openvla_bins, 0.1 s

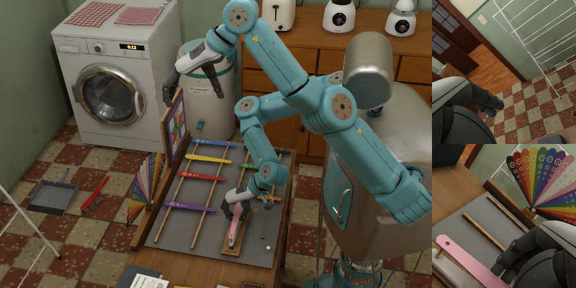R 65 236 1513, -1 78 62, -97 -15 18, 18, tips 15 29 124, 23 62 126, 6 63 125. L -48 -108 1065, 4 77 63, 99 -11 7, 96, tips 15 12 123, 21 -106 124, 4 -106 125. Base. Camera 1225, -4 -77 -63

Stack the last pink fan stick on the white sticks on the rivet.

128 129 129 128 129 129 8 128 128 128 128 128 128 128 128 128 128 128 128 128 128 128 255 128 128 128 128 128 128 128 128 128 128 128 128
